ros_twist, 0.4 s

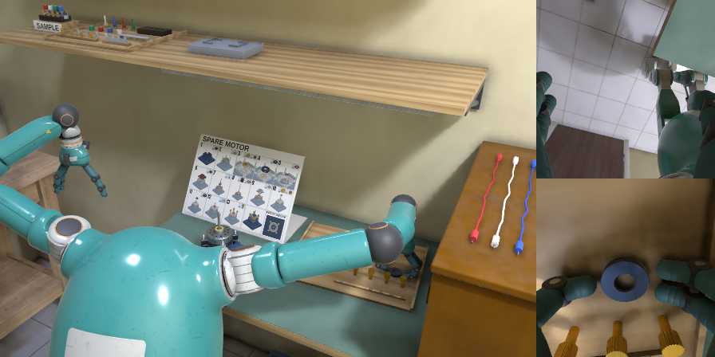R 428 -607 859, -1 -2 -100, -28 -96 2, 48, tips 0 -33 130, 12 32 130, -12 32 130. L 320 341 1095, 0 0 -100, 0 -100 0, 126, tips 0 75 145, 12 -74 147, -12 -74 147. Camera -834 -500 1815, 86 20 -46, 22 -98 0

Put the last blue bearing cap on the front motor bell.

right_twist: {linear: {x: 0.000, y: 0.000, z: 0.000}, angular: {x: 0.00, y: 0.00, z: 0.00}}
right_gripper: {position: 0.024}
right_thumb: {thumb_x: 0.000, thumb_y: 0.033, thumb_z: -0.001}
right_index: {index_x: 0.000, index_y: -0.033, index_z: 0.002}
right_middle: {middle_x: 0.000, middle_y: -0.032, middle_z: 0.001}
left_twist: {linear: {x: 0.000, y: 0.000, z: 0.000}, angular: {x: 0.00, y: 0.00, z: 0.00}}
left_gripper: {position: 0.126}
left_thumb: {thumb_x: 0.000, thumb_y: 0.000, thumb_z: 0.000}
left_index: {index_x: 0.000, index_y: 0.000, index_z: 0.000}
left_middle: {middle_x: 0.000, middle_y: 0.000, middle_z: 0.000}
